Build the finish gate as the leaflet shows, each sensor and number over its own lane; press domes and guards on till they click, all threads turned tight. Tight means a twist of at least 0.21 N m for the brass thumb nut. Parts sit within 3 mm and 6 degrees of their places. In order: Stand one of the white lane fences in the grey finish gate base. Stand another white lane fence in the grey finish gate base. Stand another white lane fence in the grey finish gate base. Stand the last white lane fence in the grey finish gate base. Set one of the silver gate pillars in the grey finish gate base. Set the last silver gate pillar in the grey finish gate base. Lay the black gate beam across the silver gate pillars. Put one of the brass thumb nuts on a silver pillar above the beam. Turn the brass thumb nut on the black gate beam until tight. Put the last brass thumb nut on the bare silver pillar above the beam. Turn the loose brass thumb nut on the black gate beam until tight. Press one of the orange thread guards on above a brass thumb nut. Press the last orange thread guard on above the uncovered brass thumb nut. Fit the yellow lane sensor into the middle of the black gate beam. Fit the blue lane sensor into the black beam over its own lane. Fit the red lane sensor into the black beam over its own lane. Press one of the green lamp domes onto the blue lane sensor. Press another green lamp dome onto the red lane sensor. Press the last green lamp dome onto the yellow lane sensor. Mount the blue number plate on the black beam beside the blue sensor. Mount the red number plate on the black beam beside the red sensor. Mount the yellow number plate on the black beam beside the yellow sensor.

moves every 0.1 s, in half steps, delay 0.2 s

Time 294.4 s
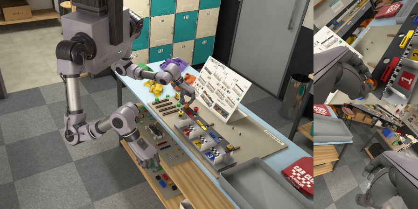C535 R493726465500600500586500448043t515518624i523576625m505576625r489540565l473538559e416726511 L552761628500600493400500503011t515467624i521441625m505440625r488457556l472460551e457726670

Lt500508500i501490500m500491500r500501505l501502505
Lt500506500i501493500r500501505l501502505
Lm500497500r500501505l500501505
Lm500500501r500501505l500500504
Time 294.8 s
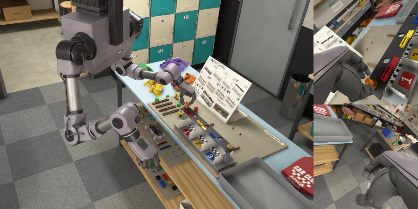C535 R493726465500600500586500448043t515518624i523576625m505576625r489540565l473538559e416726511 L552761628500600493400500503028t515475624i522432625m505431625r488458561l473462556e457726670

L500498503500498500500r500501504
L500490518500494500500
L503484540500486500500l500500501
L504500573503476500500
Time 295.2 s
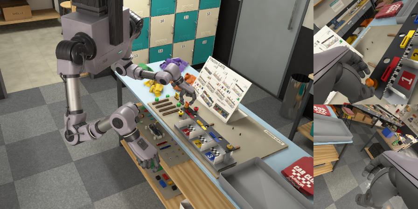C535 R493726465500600500586500448043t515518624i523576625m505576625r489540565l473538559e416726511 L552760629500600493400500501028t515475624i522432625m505432625r489459565l473462559e457725672

L503522598503468500500
L503534611503464500500
L504536612503462500500
L506536608503462500500
